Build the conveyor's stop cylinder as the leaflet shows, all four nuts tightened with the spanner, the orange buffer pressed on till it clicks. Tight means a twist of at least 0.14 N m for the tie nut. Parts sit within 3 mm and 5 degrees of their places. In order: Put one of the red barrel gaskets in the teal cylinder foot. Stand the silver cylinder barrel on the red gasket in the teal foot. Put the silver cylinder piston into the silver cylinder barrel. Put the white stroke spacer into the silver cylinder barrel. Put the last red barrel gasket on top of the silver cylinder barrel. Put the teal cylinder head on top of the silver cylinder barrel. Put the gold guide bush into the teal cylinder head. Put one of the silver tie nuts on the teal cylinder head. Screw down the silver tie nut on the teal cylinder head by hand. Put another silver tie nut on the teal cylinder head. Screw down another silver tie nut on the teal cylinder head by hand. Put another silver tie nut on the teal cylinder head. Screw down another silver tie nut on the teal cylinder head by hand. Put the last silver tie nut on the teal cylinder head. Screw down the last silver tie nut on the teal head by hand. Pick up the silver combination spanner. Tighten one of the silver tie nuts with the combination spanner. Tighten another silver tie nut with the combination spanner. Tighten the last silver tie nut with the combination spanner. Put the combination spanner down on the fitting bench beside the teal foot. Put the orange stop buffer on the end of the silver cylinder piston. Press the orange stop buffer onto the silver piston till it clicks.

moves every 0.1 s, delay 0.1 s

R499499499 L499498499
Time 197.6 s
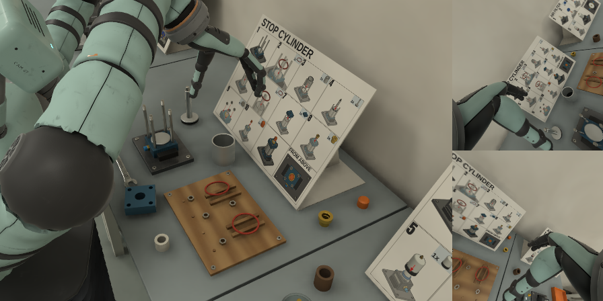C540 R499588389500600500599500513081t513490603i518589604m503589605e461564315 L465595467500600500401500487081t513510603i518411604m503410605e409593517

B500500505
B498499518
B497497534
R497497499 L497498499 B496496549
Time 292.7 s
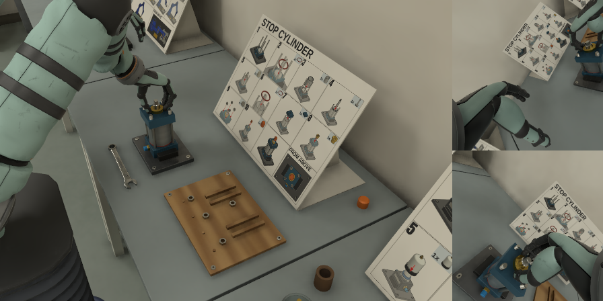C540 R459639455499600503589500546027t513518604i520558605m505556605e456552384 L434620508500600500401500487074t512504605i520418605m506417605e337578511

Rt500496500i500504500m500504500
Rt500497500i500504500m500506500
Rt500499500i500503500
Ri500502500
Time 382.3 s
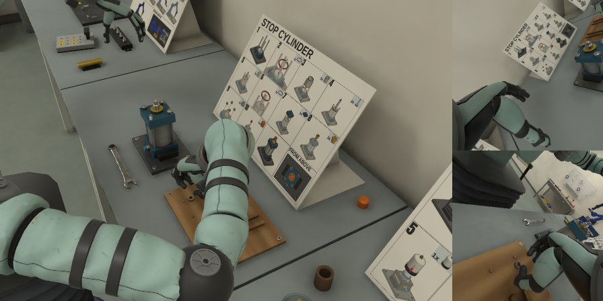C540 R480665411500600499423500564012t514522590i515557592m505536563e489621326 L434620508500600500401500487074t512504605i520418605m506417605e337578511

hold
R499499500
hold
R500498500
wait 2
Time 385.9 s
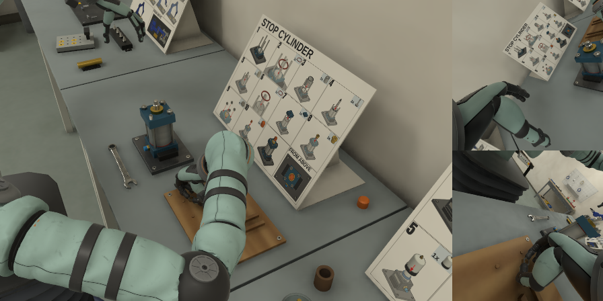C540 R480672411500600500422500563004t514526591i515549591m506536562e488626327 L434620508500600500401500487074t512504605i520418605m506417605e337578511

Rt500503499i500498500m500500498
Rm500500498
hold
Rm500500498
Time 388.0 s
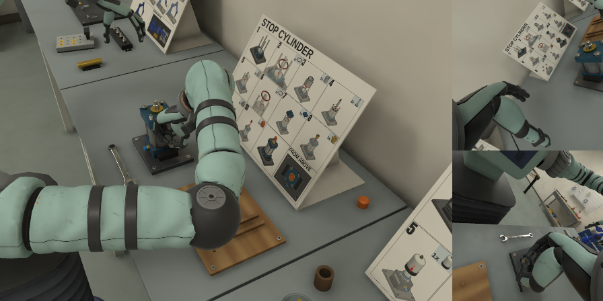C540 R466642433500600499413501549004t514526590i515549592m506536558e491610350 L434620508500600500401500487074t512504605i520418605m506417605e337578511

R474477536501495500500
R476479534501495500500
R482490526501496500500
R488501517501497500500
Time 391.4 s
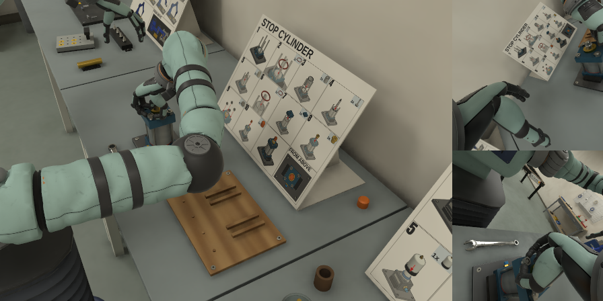C540 R457642449502600504409500542008t514525590i515554592m506536560e486610369 L434620508500600500401500487074t512504605i520418605m506417605e337578511

R503499503514500496500t500501500m500500502
R503499503515500495500m500500502
R500498503512500496500
R495498503
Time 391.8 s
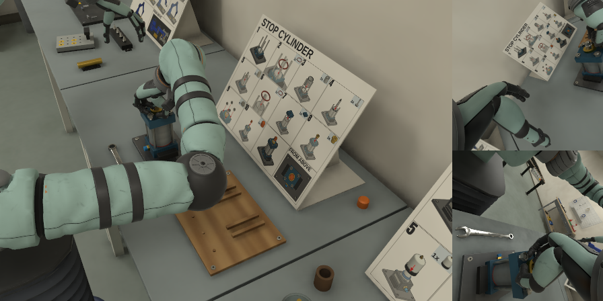C540 R458642451507597522409498541007t514525590i515554592m506536562e487615364 L434620508500600500401500487074t512504605i520418605m506417605e337578511

R492499498
R489499490501500500500
R492499484t501500500
R498499482
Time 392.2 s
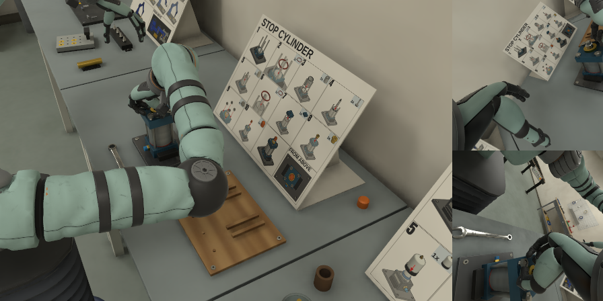C540 R455643448508597524409497541009t513523591i515554592m506536562e488616362 L434621508500600499401500487074t512504605i520418605m506417605e337578511

R503498487t505503499
R511498496t502502499
R512499506t500501500
R508499514t499500500
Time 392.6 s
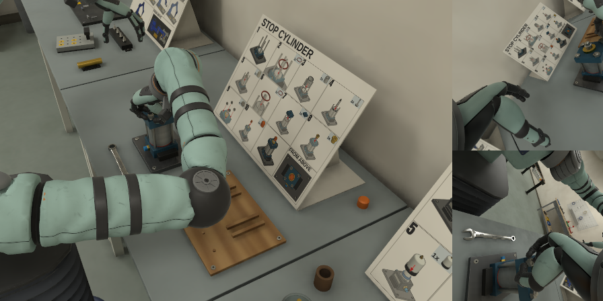C540 R458642448507597524409497541008t515526590i515556592m506536562e488616360 L433620508500600500401500487074t512504605i520418605m506417605e337578511

R502499515
R495499511
R489498501
R486498490
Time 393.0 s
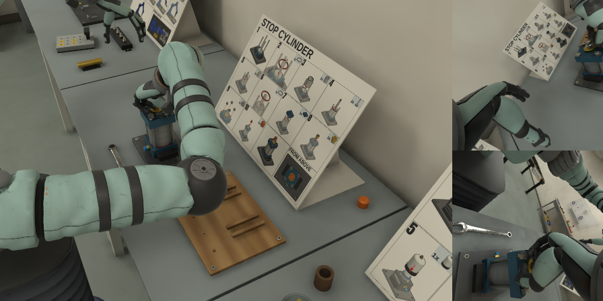C540 R457643452508597523409497541007t515526591i515554592m506536562e487616364 L434621508500600499401500487074t512504605i520418605m506417605e337578511

R490498484500500500500
R497498482
R504499487t503503498
R511499497
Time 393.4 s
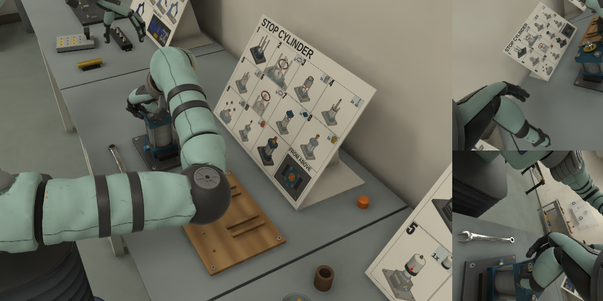C540 R456643446508597523409497541007t514525590i515554592m506536562e489616359 L434620508500600500401500487074t512504605i520418605m506417605e337578511

R512499506
R508499513
R502498515t500500501
R495499511
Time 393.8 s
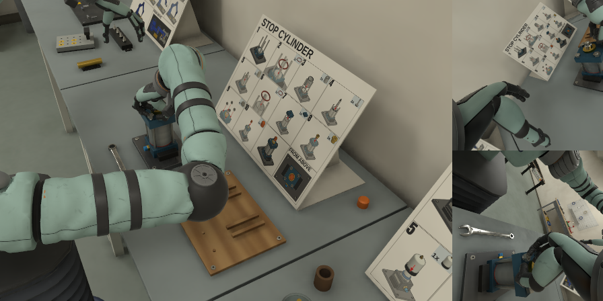C540 R458642451507597523409497541007t515526590i515555592m506536562e487615363 L434620508500600500401500487074t512504605i520418605m506417605e337578511

R489499501
R486498490
R490498484
R497498482t502502499
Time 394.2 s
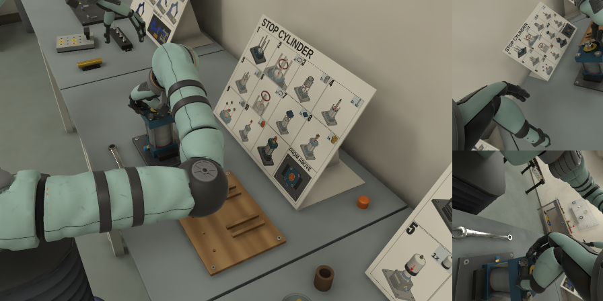C540 R455643448508597523409497541009t513523592i515554592m506536562e488616362 L434620508500600500401500487074t512504605i520418605m506417605e337578511

R504499487t504503498
R512499497t502502499
R513499507t500501500
R508498513
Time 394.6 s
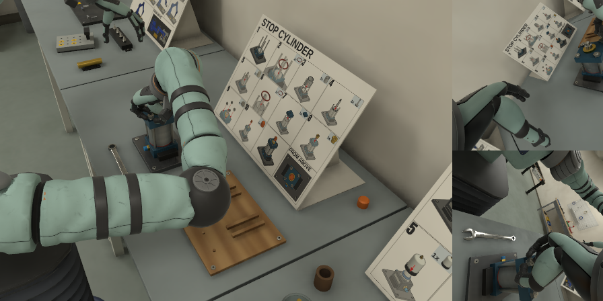C540 R458642448507597523409497541008t515526591i515557593m506536562e488616360 L434620508500600500401500487074t512504605i520418605m506417605e337578511

R502498514t499500500
R494500510
R489499501i500498499
R486498491
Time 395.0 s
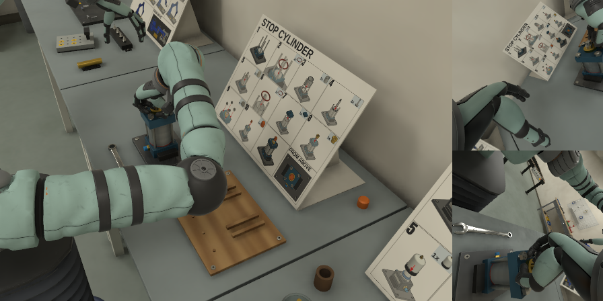C540 R456643451508597523409497541007t514525591i515553592m506536562e487615364 L434621508500600500401500487074t512504605i520418605m506417605e337578511

R490498484
R497498482i500501500
R504498487t504503498
R512498497
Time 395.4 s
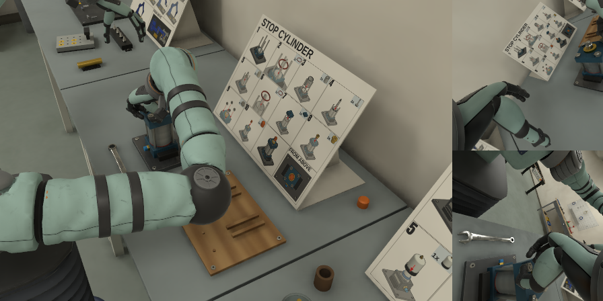C540 R456642445508597523409497541007t515525590i515554592m506536562e489616359 L434620508500600500401500487074t512504605i520418605m506417605e337578511

R512499507t501500500
R507499514
R503499515i499497500
R494500510i500496499
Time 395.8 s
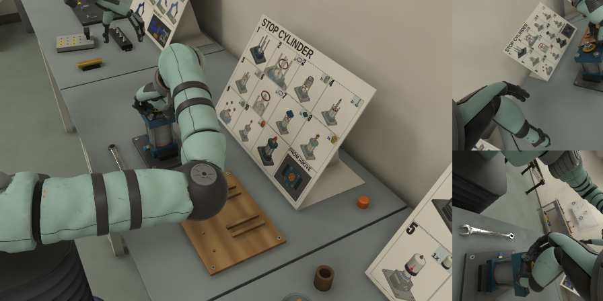C540 R459643451507597523409497541008t515525590i515555592m506536562e487615363 L434620508500600500401500487074t512504605i520418605m506417605e337578511

R488499500t499500500
R486497490
R491498484
R498498482i500501500
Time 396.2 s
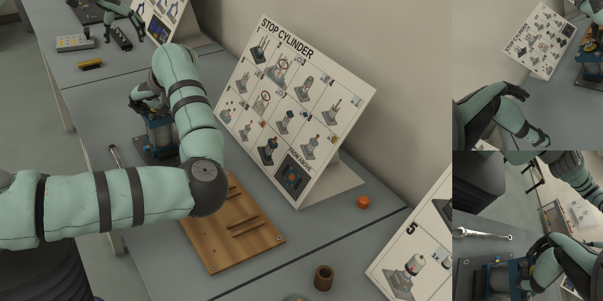C540 R455643448508597523409497541009t512523592i515553591m506536562e488616362 L434620508500600500401500487074t512504605i520418605m506417605e337578511

R504498488t503504498
R511499497t501502499
R512499506
R508499513
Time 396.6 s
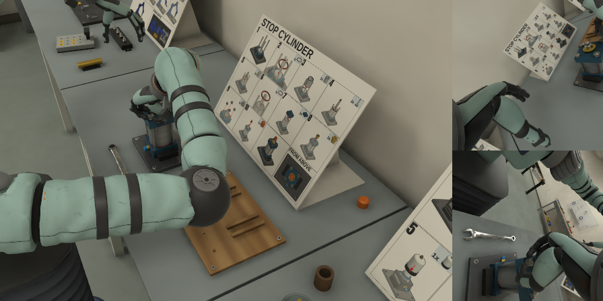C540 R458642447507597523409497541008t515526590i515556592m506536562e488616360 L434620508500600500401500487074t512504605i520418605m506417605e337578511

R503499516t500499501i500497500
R494499511i500496499
R489498501
R486498490
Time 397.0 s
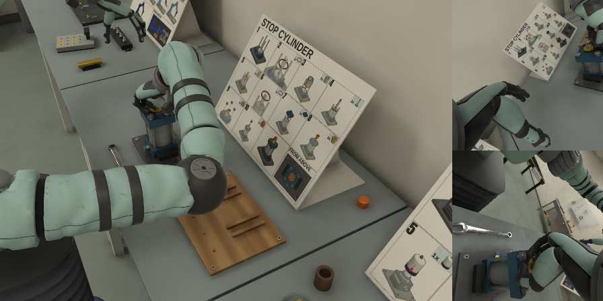C540 R456643451508597523409497541008t514524591i515553591m506536562e487615364 L434621508500600500401500487074t512504605i520418605m506417605e337578511

R490498484
R498498482
R505499487t503504498
R511499497
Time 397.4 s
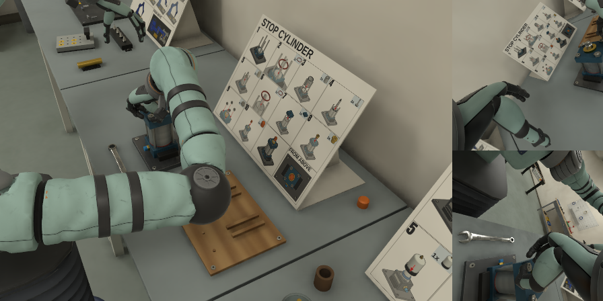C540 R456642446508597523409497541008t514524591i515553591m506536562e489616359 L434620508500600500401500487074t512504605i520418605m506417605e337578511

R512499507
R508499513
R507499514
hold
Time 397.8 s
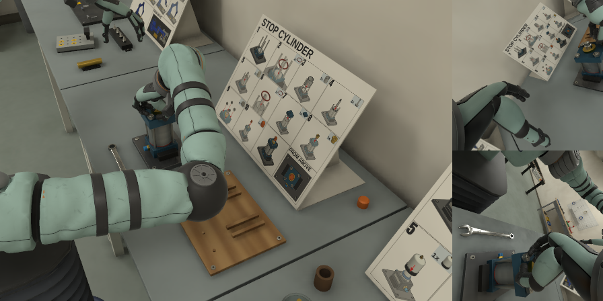C540 R459643450507597523409497541007t515526590i514555592m506536562e488616363 L434620508500600500401500487074t512504605i520418605m506417605e337578511

hold
hold
hold
hold
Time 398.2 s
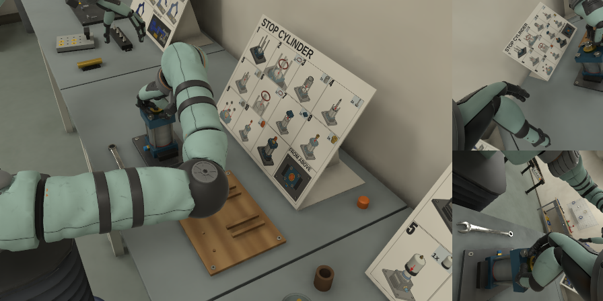C540 R459643450508597523409497541007t515526590i515553591m506536562e488615363 L434620508500600500401500487074t512504605i520418605m506417605e337578511

R494499503
R488499503
R486498495
R488498487e503498492
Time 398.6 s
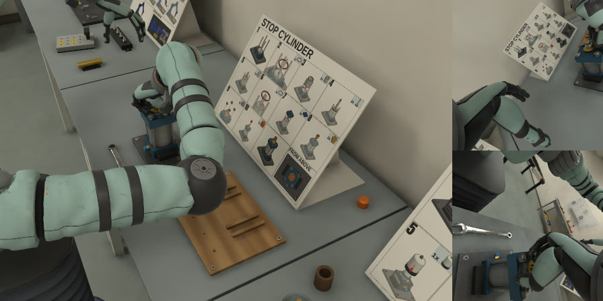C540 R456643451508597523409498541008t514524591i515553591m506536562e487615364 L434620508500600500401500487074t512504605i520418605m506417605e337578511

R495498483t501501500
R500498483t503503499
R508498492t501503499
R513499502t500501500
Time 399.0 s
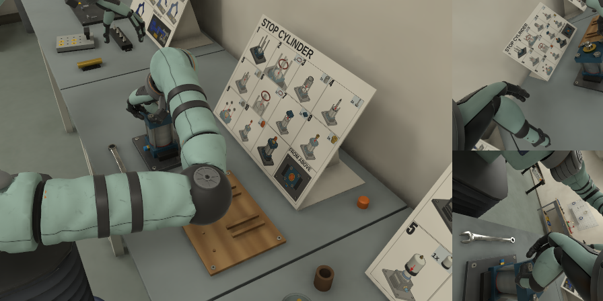C540 R456642445508597523409497541007t515525590i515553591m506536562e489615359 L434620508501600500401500487074t512504605i520418605m506417605e337578511

R510500511
R507499516
R500500514
R491499506
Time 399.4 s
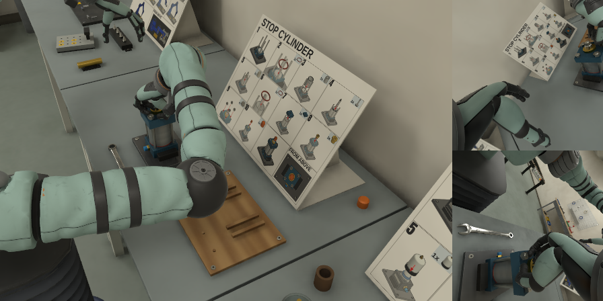C540 R458643452507597523409497541007t514526591i515554591m506536562e487615364 L434621508500600499401500487074t512504605i520418605m506417605e337578511

R487498495
R487498486
R494498483
R500498484t504503499
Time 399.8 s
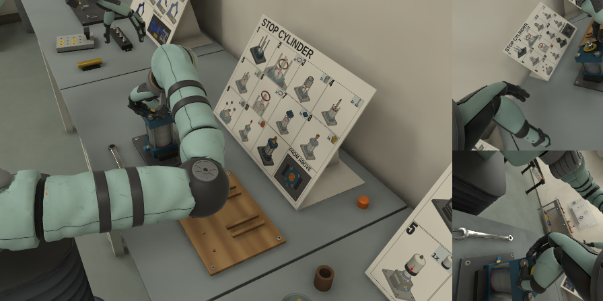C540 R455643448508597523409497541009t513523591i515553591m506536562e488615361 L434620508500600500401500487074t512504605i520418605m506417605e337578511

R508498492
R513499501
R510499510
R507499516
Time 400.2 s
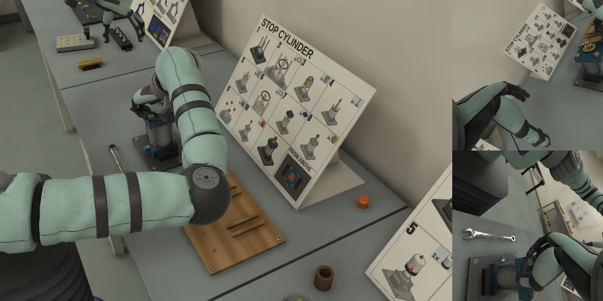C540 R458642447507597523409497541008t515526591i515557592m506536562e488615360 L433620508501600500401500487074t512504605i520418605m506417605e337578511

R500500514t500499500
R490499506i500497500
R486498495i500499500
R487498486
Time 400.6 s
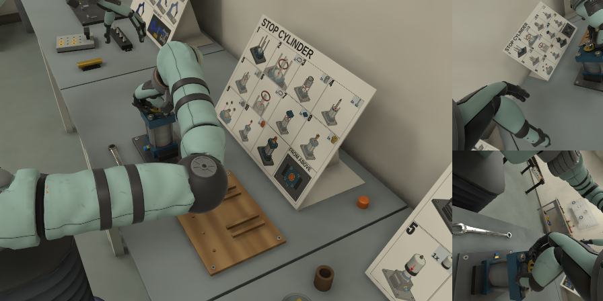C540 R456643451508597523409498541008t514524591i515553592m506536562e488615364 L434621508500600500401500487074t512504605i520418605m506417605e337578511

R494498483
R500498484t503503499i500501500
R508498492
R513499502
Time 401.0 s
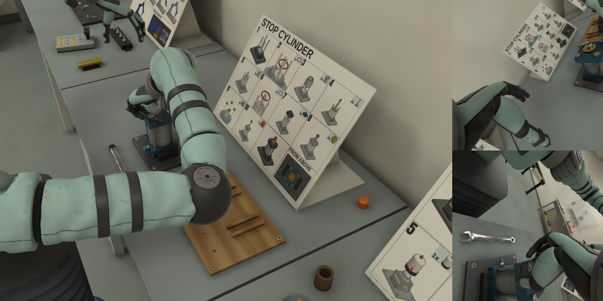C540 R456642446508597523409497541007t515525591i515554592m506536562e489615359 L434620508500600500401500487074t512504605i520418605m506417605e337578511

R511500510
R506499515i500498500
R498499513
R490499506i500496499
